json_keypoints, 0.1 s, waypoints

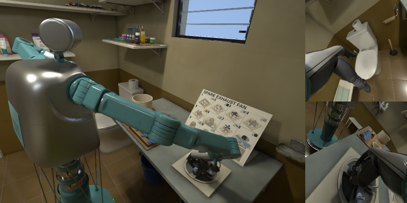R 353 -587 35, 0 0 -100, 14 99 0, 7, tips 17 31 107, 18 61 109, 6 45 63. L 365 446 157, 0 0 -100, -91 -42 0, 96, tips 15 12 123, 21 -106 124, 4 -106 125. Base. Camera -194 -767 627, 69 59 -42, 66 -75 4
{"right": {"points": [352.9, -587.4, 155.4, 350.6, -600.8, 35.4, 354.6, -573.9, 35.4], "thumb": [17.0, 30.8, 107.0], "index": [17.8, 61.3, 108.6], "middle": [6.3, 44.7, 63.1]}, "left": {"points": [365.2, 446.6, 276.7, 312.9, 421.7, 156.7, 417.9, 470.9, 156.8], "thumb": [15.2, 11.9, 123.1], "index": [21.2, -105.6, 124.3], "middle": [4.1, -106.2, 125.3]}, "base": [0.0, 0.0, 0.000]}

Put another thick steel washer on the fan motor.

{"right": {"points": [352.4, -587.8, 147.4, 351.3, -597.3, 27.3, 353.9, -577.5, 27.4], "thumb": [17.6, 40.8, 101.8], "index": [20.2, 49.4, 102.5], "middle": [6.3, 44.8, 62.7]}, "left": {"points": [365.7, 446.3, 276.9, 312.9, 421.7, 157.0, 418.3, 470.1, 156.7]}, "base": [0.0, 0.4, 0.000]}
